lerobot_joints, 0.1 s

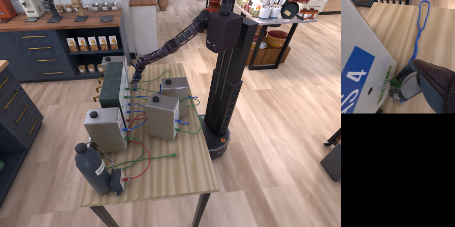R joints 44 20 -24 37 21 -56 137, 642 -308 912, 70 30 -64, -32 -67 -67, 16, tips 12 19 105, 13 60 105, 5 36 61, -9 34 53, -18 33 48. Torso joints 851. Base. Camera 947 964 1830, -32 -62 -71, -88 47 0
{"j1.pos": 43.8, "j2.pos": 20.4, "j3.pos": -23.9, "j4.pos": 37.3, "j5.pos": 21.2, "j6.pos": -55.6, "j7.pos": 136.6, "grip.pos": 20, "thumb_x.pos": 12.1, "thumb_y.pos": 19.0, "thumb_z.pos": 104.5, "index_x.pos": 12.5, "index_y.pos": 59.9, "index_z.pos": 105.2, "middle_x.pos": 4.9, "middle_y.pos": 36.2, "middle_z.pos": 61.1, "ring_x.pos": -8.7, "ring_y.pos": 34.2, "ring_z.pos": 52.8, "little_x.pos": -18.5, "little_y.pos": 32.8, "little_z.pos": 47.8, "t1.pos": 850.8, "forward.pos": 0.0, "left.pos": 0.0, "turn_left.pos": 0.0}

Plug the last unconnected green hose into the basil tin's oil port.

{"j1.pos": 40.9, "j2.pos": 21.6, "j3.pos": -23.8, "j4.pos": 42.7, "j5.pos": 20.8, "j6.pos": -56.9, "j7.pos": 137.8, "grip.pos": 20, "thumb_x.pos": 11.4, "thumb_y.pos": 18.5, "thumb_z.pos": 104.0, "index_x.pos": 12.2, "index_y.pos": 59.5, "index_z.pos": 105.0, "middle_x.pos": 5.0, "middle_y.pos": 36.2, "middle_z.pos": 62.1, "ring_x.pos": -8.8, "ring_y.pos": 34.1, "ring_z.pos": 53.9, "little_x.pos": -17.9, "little_y.pos": 32.9, "little_z.pos": 48.4, "t1.pos": 850.8, "forward.pos": -0.1, "left.pos": -0.1, "turn_left.pos": 0.0}
